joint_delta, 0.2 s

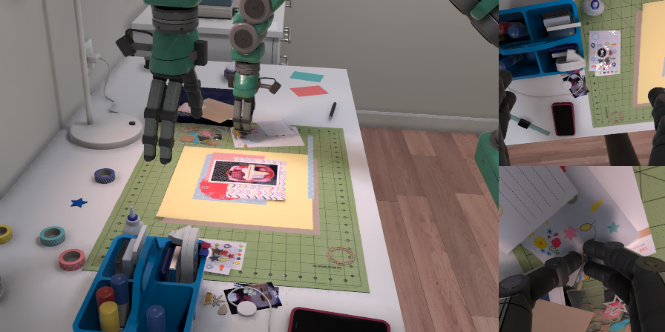R joints 3 17 9 18 -16 18 -91, 679 -375 775, 0 -3 -100, 14 99 -3, 0, tips 0 -8 143, 12 9 144, -12 9 144. L joints -5 14 2 11 -2 31 84, 710 185 1026, 0 0 -100, -14 -99 0, 126, tips 0 75 145, 12 -74 147, -12 -74 147. Camera 529 900 1377, 9 -87 -49, -99 -13 4

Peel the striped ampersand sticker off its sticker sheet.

R497501503499503501496501t500501500i500499500m500500500
